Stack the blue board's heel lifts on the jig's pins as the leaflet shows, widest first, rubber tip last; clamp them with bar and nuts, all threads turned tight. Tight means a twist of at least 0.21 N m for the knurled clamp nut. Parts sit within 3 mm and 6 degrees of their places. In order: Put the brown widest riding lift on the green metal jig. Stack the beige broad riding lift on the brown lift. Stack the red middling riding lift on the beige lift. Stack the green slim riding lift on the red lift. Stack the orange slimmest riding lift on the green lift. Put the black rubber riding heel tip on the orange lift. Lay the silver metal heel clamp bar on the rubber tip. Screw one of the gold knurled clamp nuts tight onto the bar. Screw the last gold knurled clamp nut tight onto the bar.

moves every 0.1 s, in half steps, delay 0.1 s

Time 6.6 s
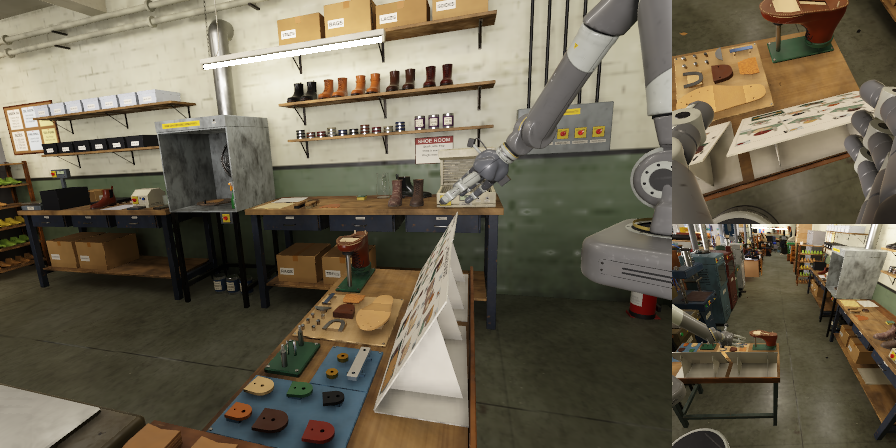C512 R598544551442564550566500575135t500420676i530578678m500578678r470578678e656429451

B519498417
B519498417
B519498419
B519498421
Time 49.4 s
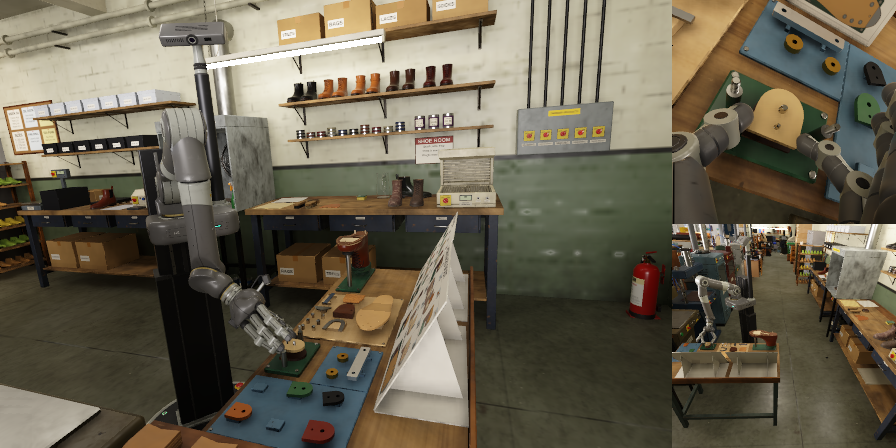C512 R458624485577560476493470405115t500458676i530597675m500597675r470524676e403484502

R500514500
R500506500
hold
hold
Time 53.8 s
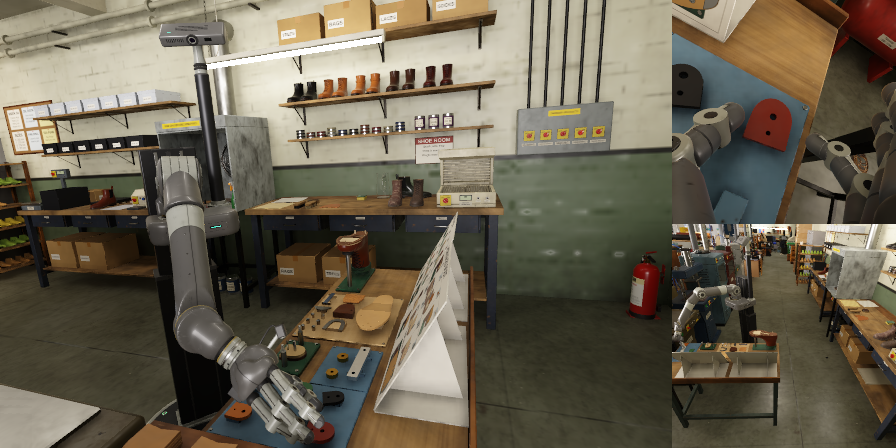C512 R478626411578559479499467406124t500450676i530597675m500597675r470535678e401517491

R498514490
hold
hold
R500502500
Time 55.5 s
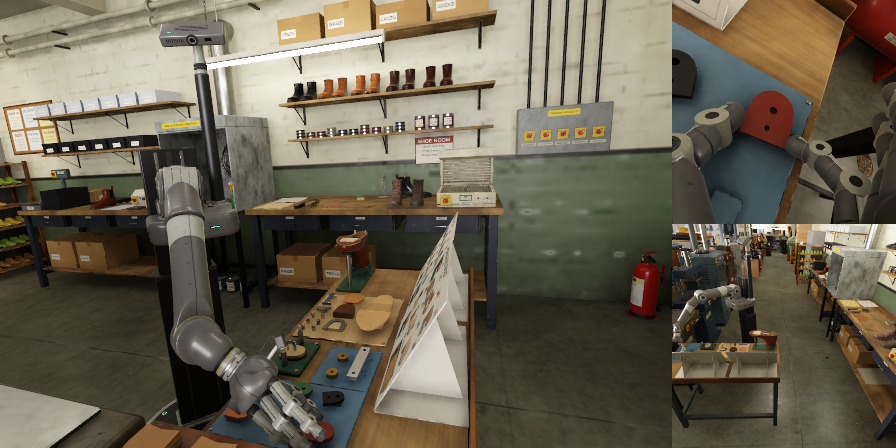C512 R478629410578559480500468405124t500450676i530597675m500597675r470513672e400520491

Rr500491496
R501498503
R499478506
R496456514t500503500r500494497
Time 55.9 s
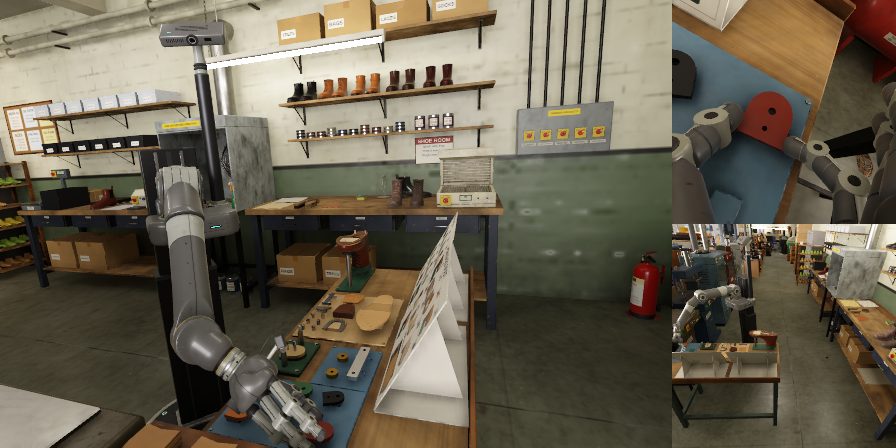C512 R478629410578559480500468405126t500448676i530597675m500597675r470509671e400519491

R486450542r500496498
R479456574
R481468576502500501500e493418517
R482478562e497442516
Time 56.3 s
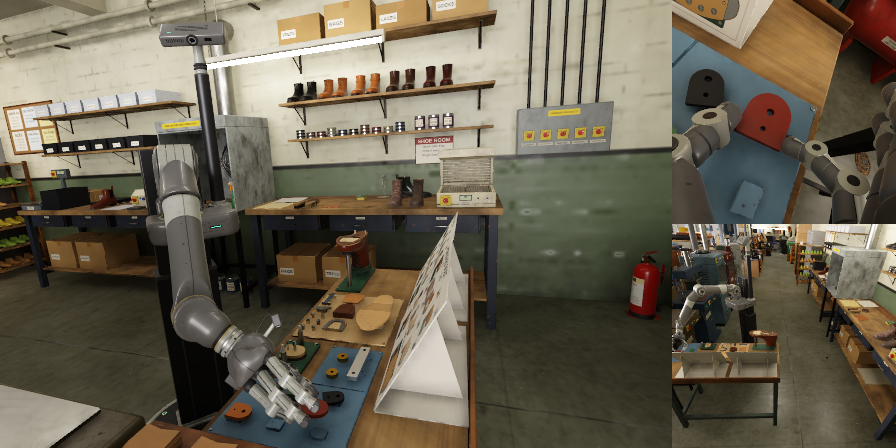C512 R476619419578559479499467406127t500447676i530597675m500597675r470508670e398503493

R487486555502500501500
R486486553
R485484555
R484486554
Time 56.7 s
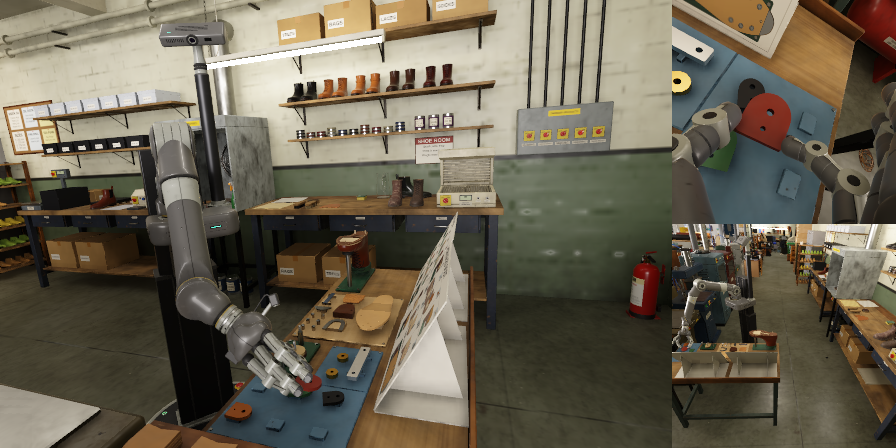C512 R472615432577560478499468405127t500447676i530597675m500597675r470508670e397491496

R486488553502500501500
R485490555
R486492557
R485494555501500503500
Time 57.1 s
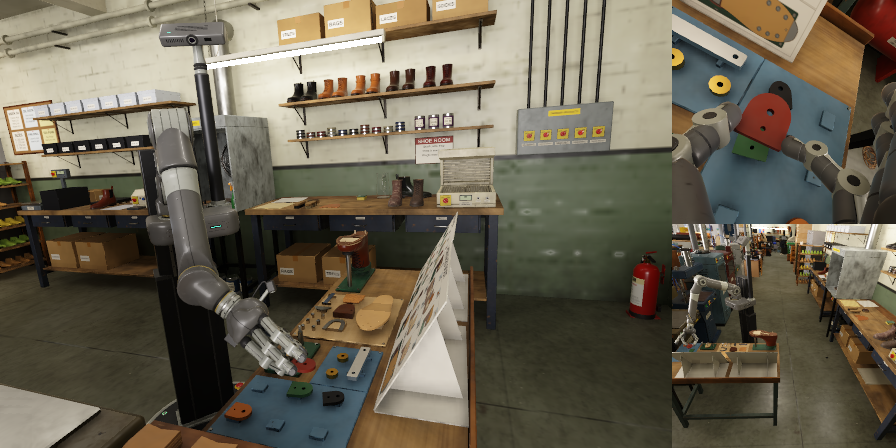C512 R469612444577560478498468405127t500447676i530597675m500597675r470508670e396483500

R485494555
R485496557
R485496557500500500500
R485498555
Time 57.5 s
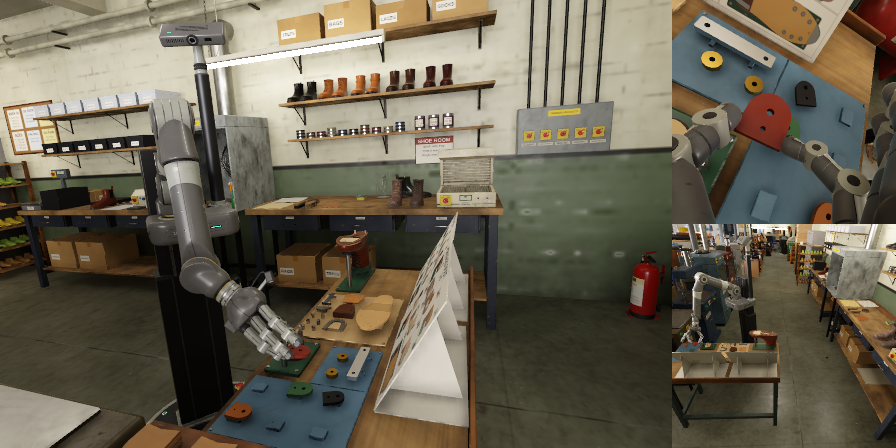C512 R465611456576561478498468405127t500447676i530597675m500597675r470508670e396477503

R485500555
R484502558502500501500
R480504572
R478510586502502501500
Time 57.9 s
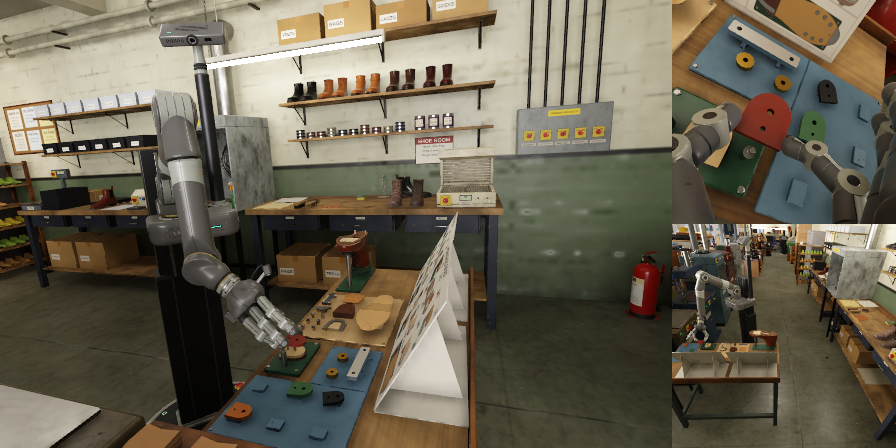C512 R461611471576561478498468405127t500447676i530597675m500597675r470508670e398472507

R483524566
R492536534
R496528509e504524484
Re497508492
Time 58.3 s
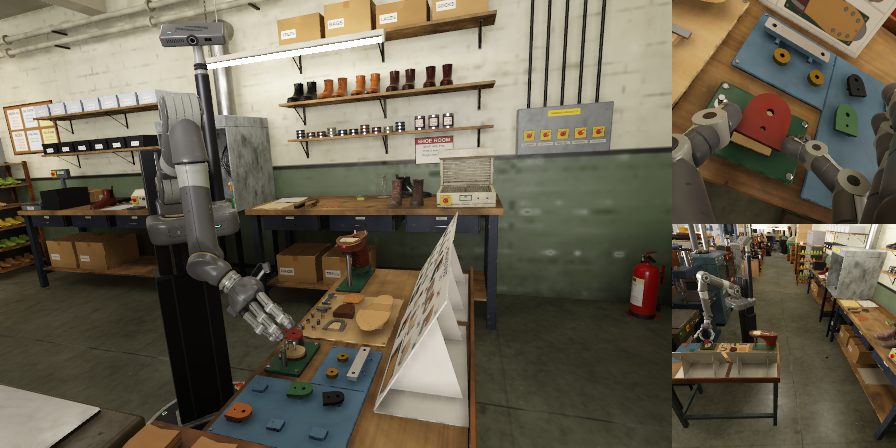C512 R459615482575562477497469405127t500447676i530597675m500597675r470508670e401475507

hold
hold
R501502498502498496500
R500504496505496493500
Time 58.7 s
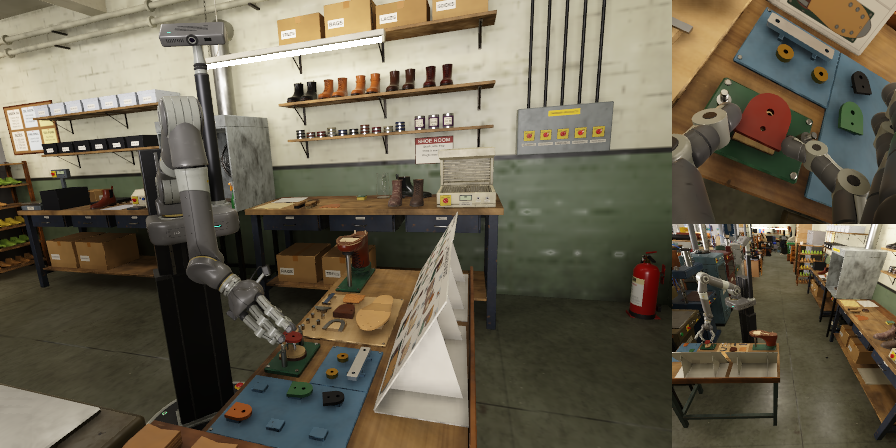C512 R458617482575562478497469405127t500447676i530597675m500597675r470508670e401476506

R498506495505496493500
R500508496505498493500
R501510498
R501510498
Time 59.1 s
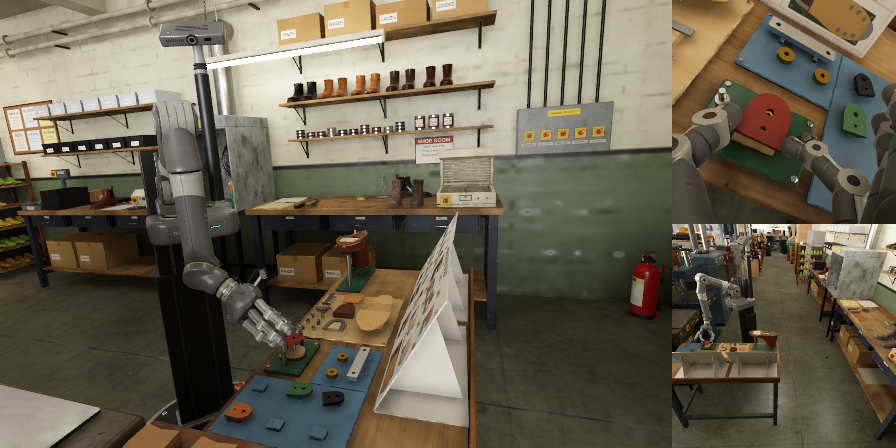C512 R458618482579559481498472404127t500447676i530597675m500597675r470508670e398479503

R500514500
R500514500
R500510500
hold
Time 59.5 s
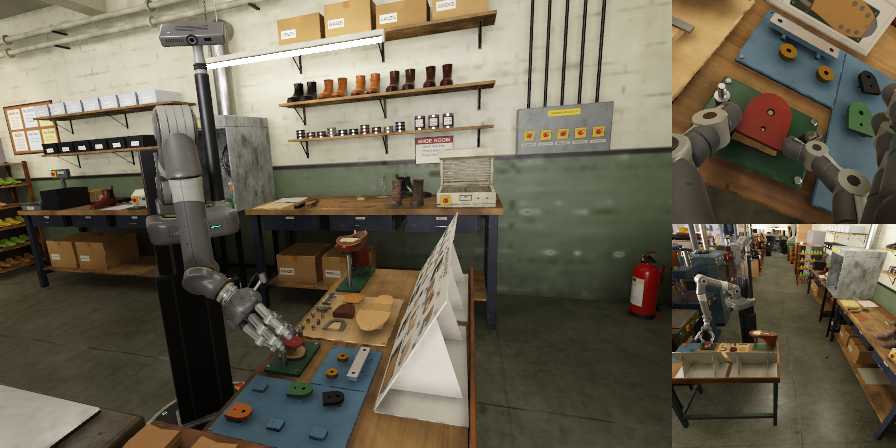C512 R458621481579558482498473404127t500447676i530597675m500597675r470508670e399482501

hold
R500510500
R500518500
R500520500
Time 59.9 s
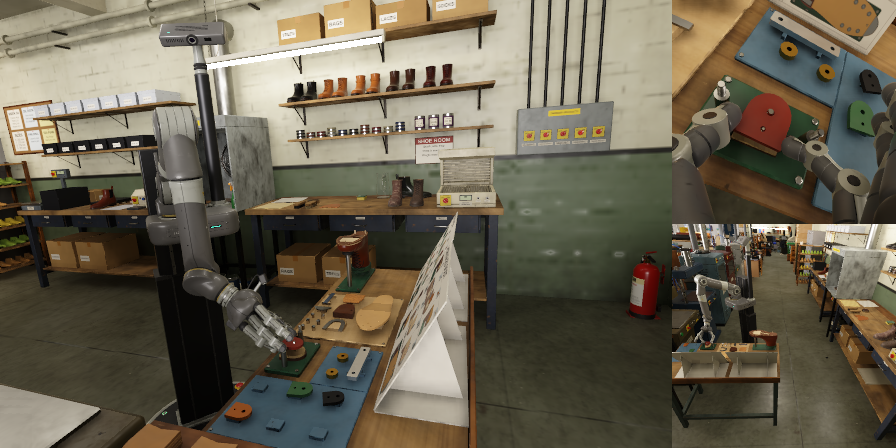C512 R458622482579558482498473404127t500447676i530597675m500597675r470509670e399483501

R500518500
hold
hold
hold
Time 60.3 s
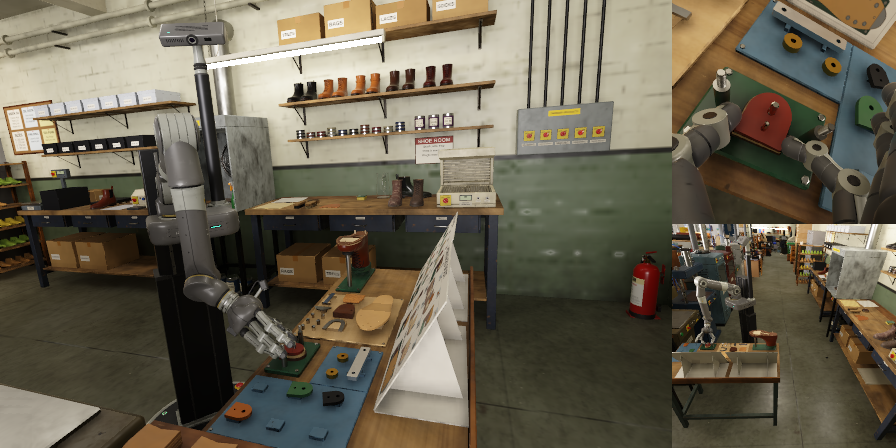C512 R458626482579558482498473404127t500447676i530597675m500597675r470509670e400486499

Rt500505499r500507502
Rt500511499r500504499
Rr500504499
R501500498r500504499
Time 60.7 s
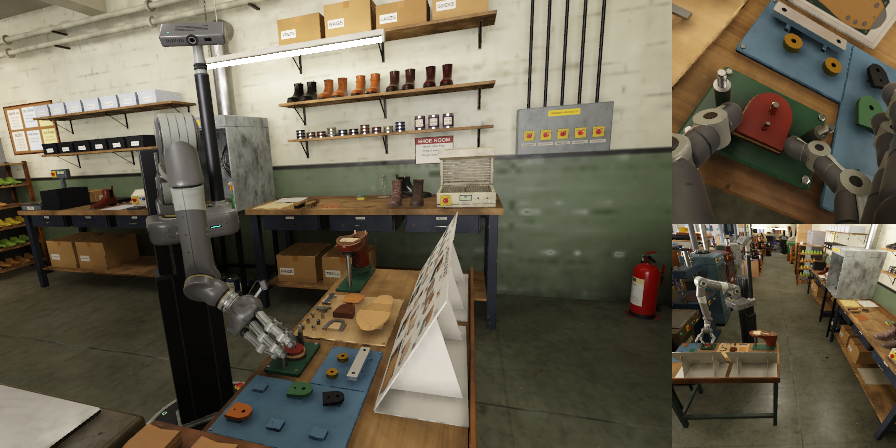C512 R458625482579558482498473404124t500450676i530597675m500597675r470513670e400486499

Rr500504500
Rr500505500
Rr500506501
R501500494498500499500r500507502
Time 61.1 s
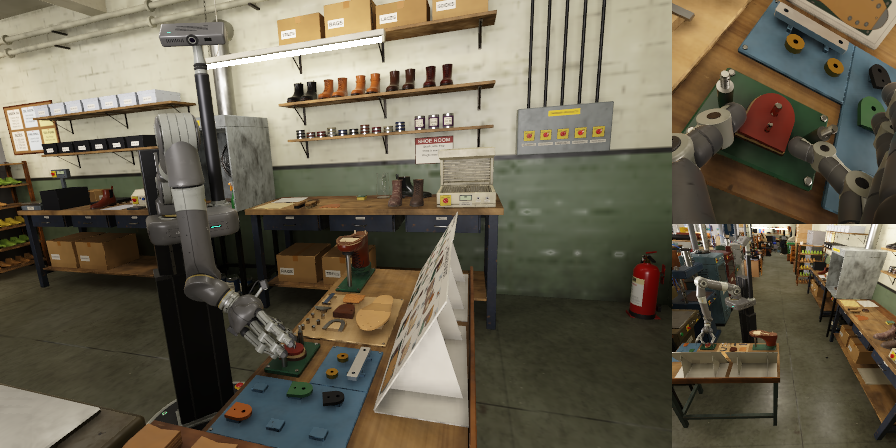C512 R458626482579558482498473404122t500451676i530597675m500597675r470517670e400486499

Rr500507502
Rr500508502
Rr500508503
Rr500509503
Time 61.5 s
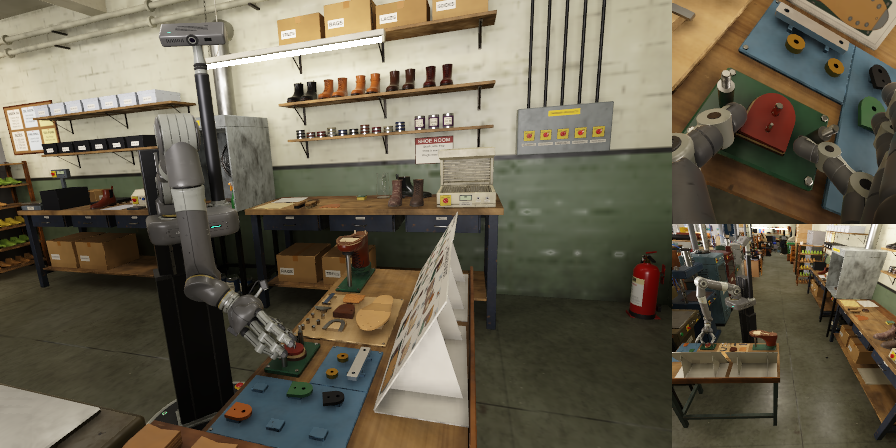C512 R458626483579558482498473404121t500452676i530597675m500597675r470522671e400487499

Rr500509503
hold
R499494491r500509502
R497478497e488480503
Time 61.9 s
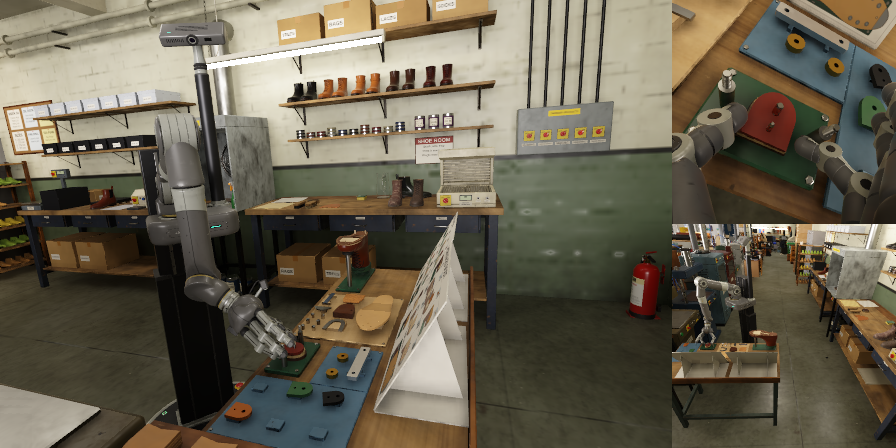C512 R458625483579558482498473404121t500453676i530597675m500597675r470523672e400486499

R496458500r500509502
R495436491t500505500r500509502
R498428475497496501500t500503500r500509502
R509454443497496503500r500505502
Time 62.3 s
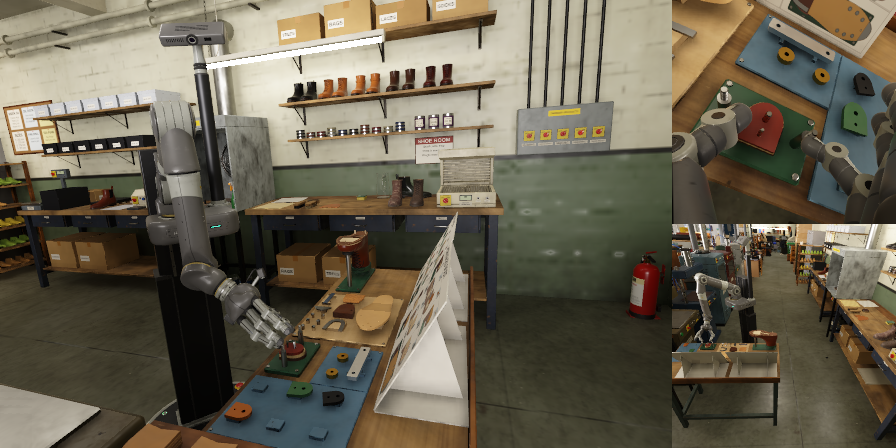C512 R457615481579558481498472404116t500457676i530597675m500597675r470531673e397479502

R522488414497496503500r500498502
R530512400494494504500
R529522401494496504500e501540477
R525528411494498504500r500497502
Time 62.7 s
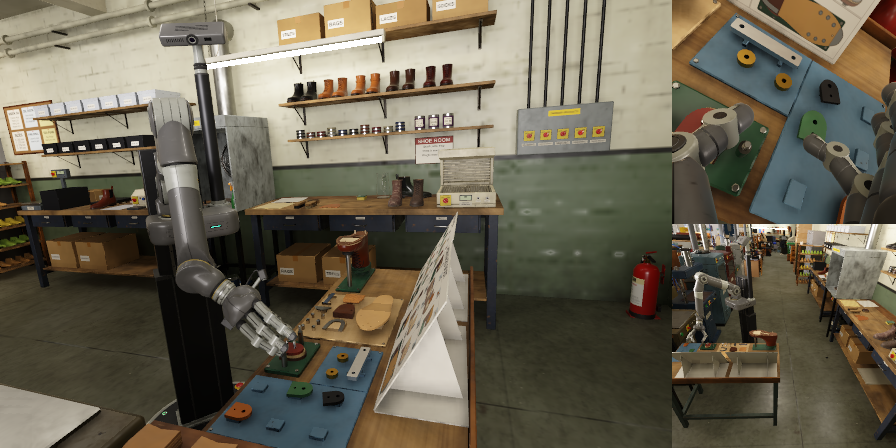C512 R462613463578560482502469405115t500459676i530597675m500597675r470532676e396477503

R521530420495498502500
R517526440495498502500r500499502
R509520458r500500501
R504510480
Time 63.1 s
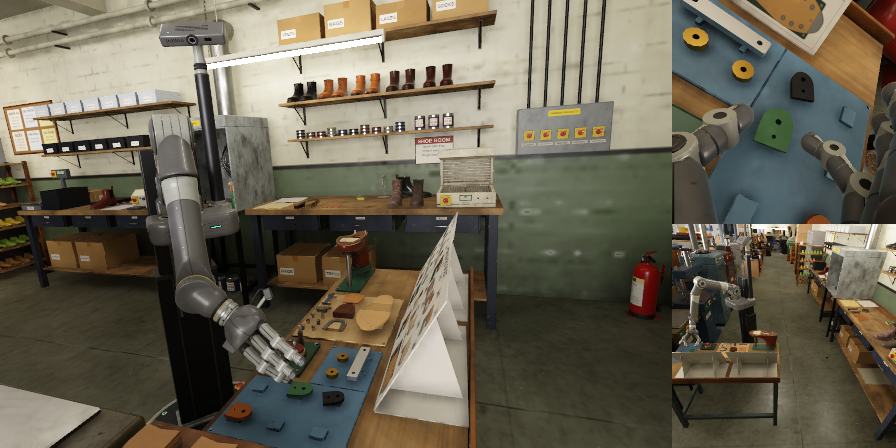C512 R467619447578560482505466406115t500459676i530597675m500597675r470530678e397487498

R501502494
hold
hold
R499516502499498502500
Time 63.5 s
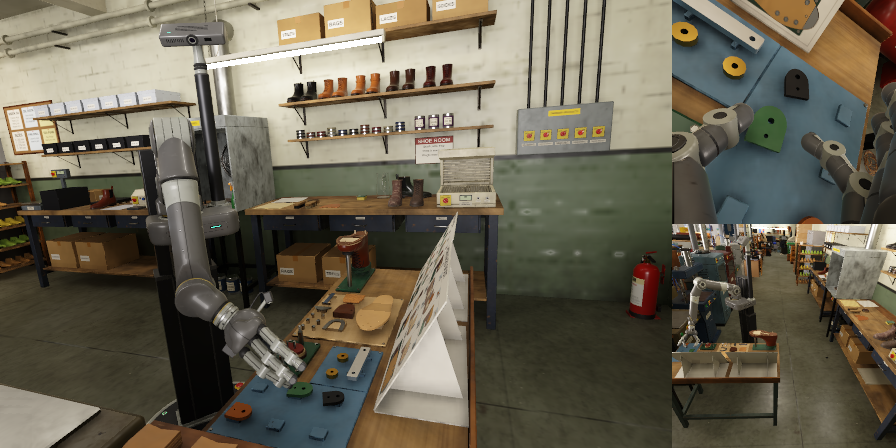C512 R467620445578560481504466406115t500459676i530597675m500597675r470530678e397489497

R499530502
R499538502500498500500
R500536500500498500500
R499528497
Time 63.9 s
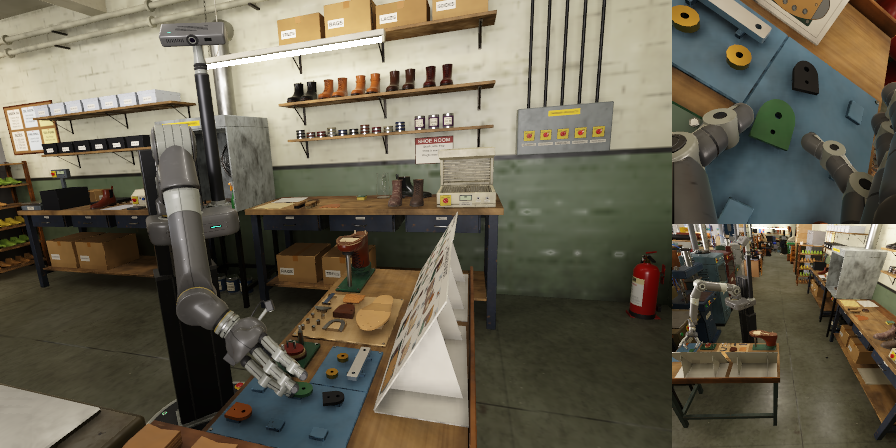C512 R467627446577561483506466406115t500458676i530597675m500597675r470530678e398493496

R498518495
hold
hold
hold
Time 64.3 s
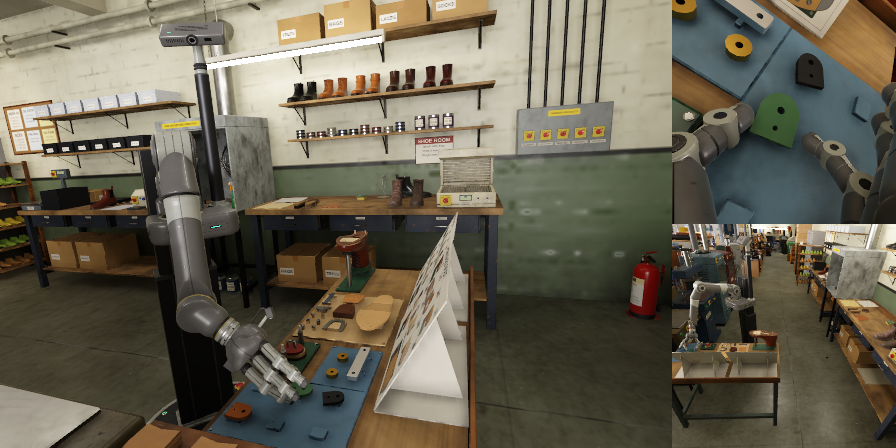C512 R467629445578561483507466406115t500459676i530597675m500597675r470530678e398497494

Rr500496501
Rr500491498
hold
Rr500491498
Rr500491497
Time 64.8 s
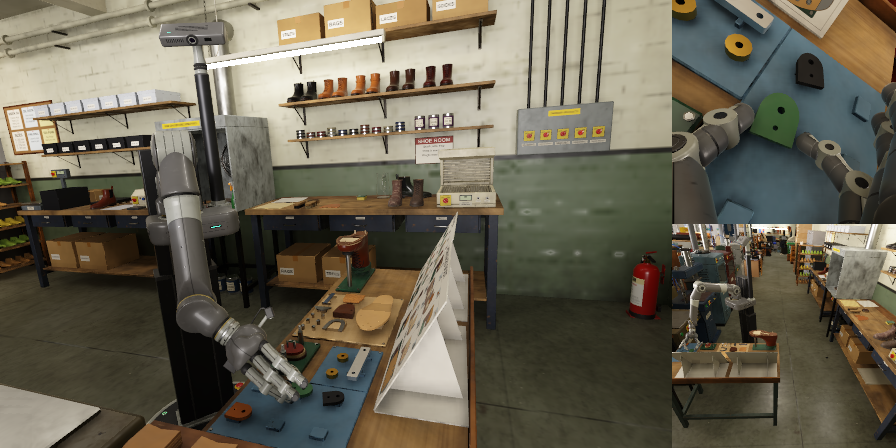C512 R467629445578561483506466406115t500459676i530597675m500597675r470523677e398497494

Rr500491497
Rr500491497
Rr500492497
Rr500492497
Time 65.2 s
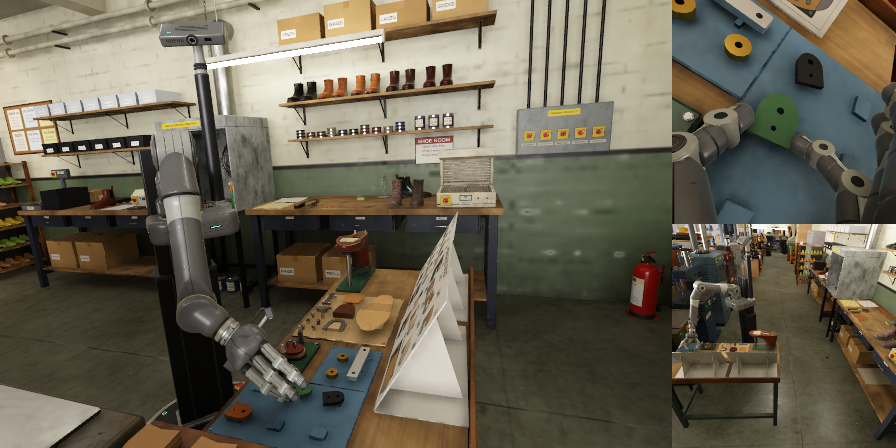C512 R467629445578561483506466406115t500459676i530597675m500597675r470517675e398497494

hold
hold
R498482504
R498458510
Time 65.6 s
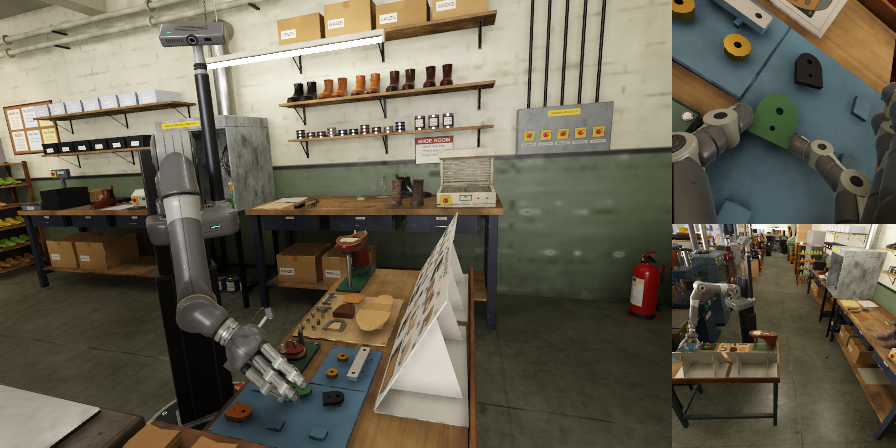C512 R467629445578561483506466406116t500458676i530597675m500597675r470516675e398497494

R495436528t500503499r500495498
R491432553499502502500
R486440574499504502500
R483456591501506503500
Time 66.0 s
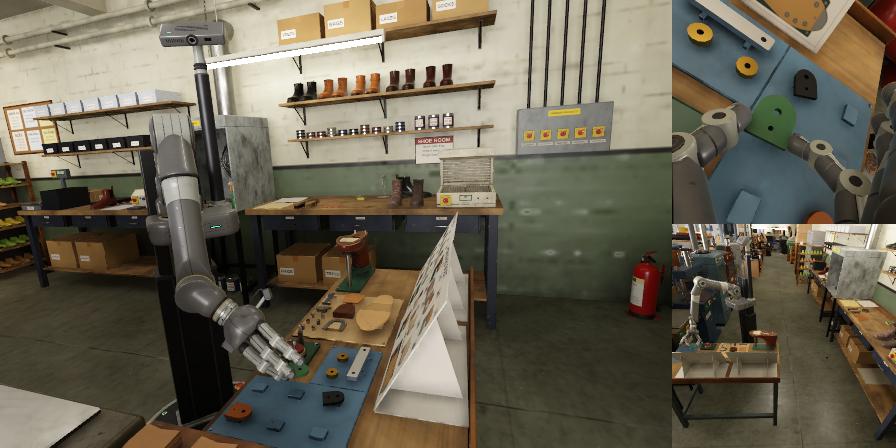C512 R465616453577561481505465406117t500456676i530597675m500597675r470514674e397480502

R482476599501506503500
R480492602501506503500
R480506598503506503500
R484516584
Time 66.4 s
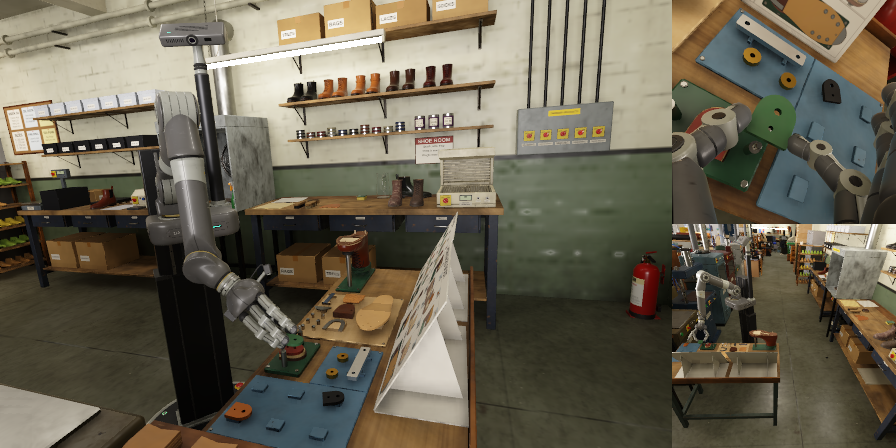C512 R461611472575563478501465406117t500456676i530597675m500597675r470514674e400472508

R490526554502502501500
R496534524e513528486
R499524506500500500500e504522486
hold
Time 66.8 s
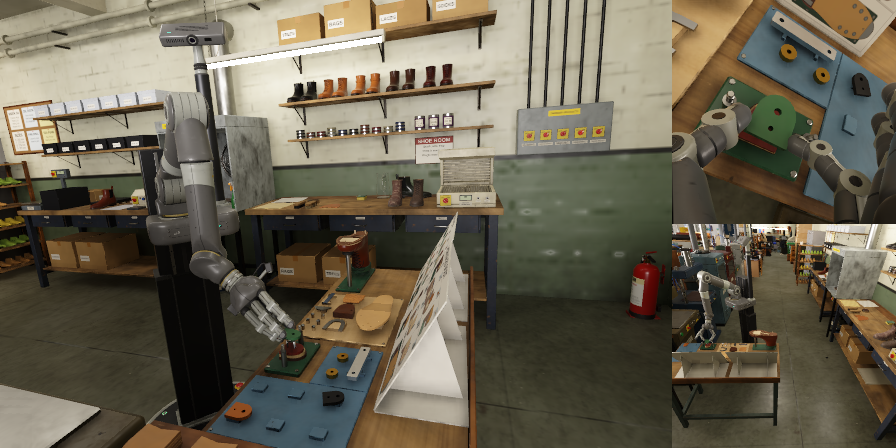C512 R458616484573564477499466406117t500456676i530597675m500597675r470514674e404474509

hold
hold
R499502497503498497500
R499502497505498493500
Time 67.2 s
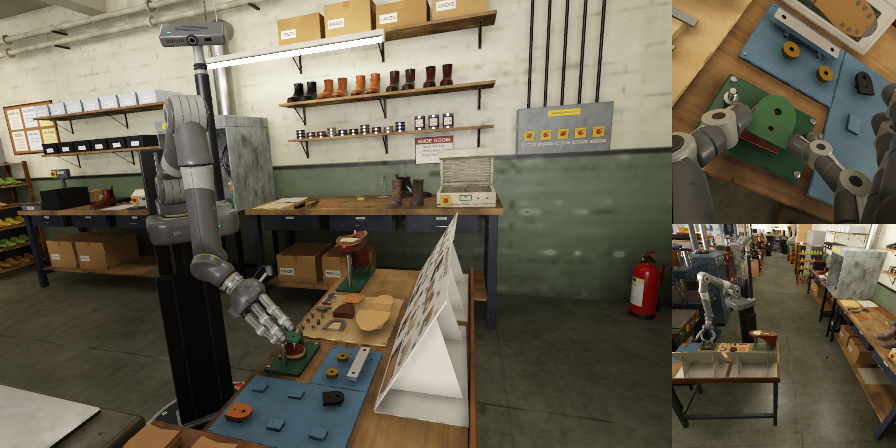C512 R458617484573564477499466406117t500456676i530597675m500597675r470514674e404475509

R498504495506498492500
R500506496505498493500
R499510497
R500512500
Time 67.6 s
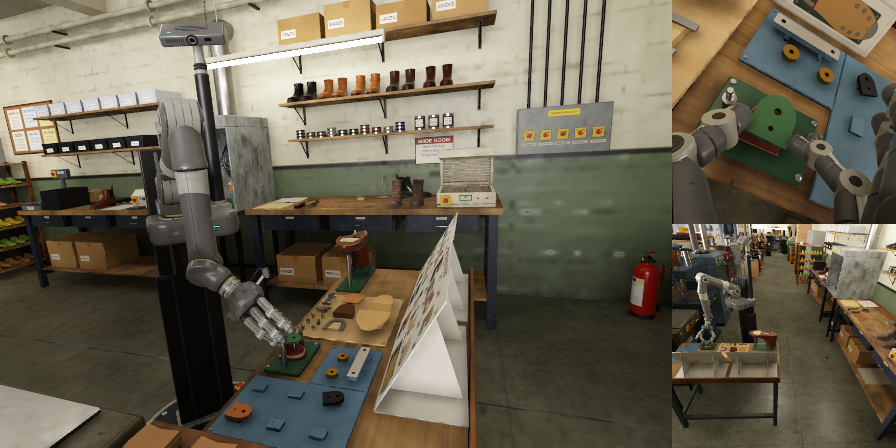C512 R458619484577561480499470405117t500456676i530597675m500597675r470514674e401478505

R500512500
R500512500
R500510500
hold
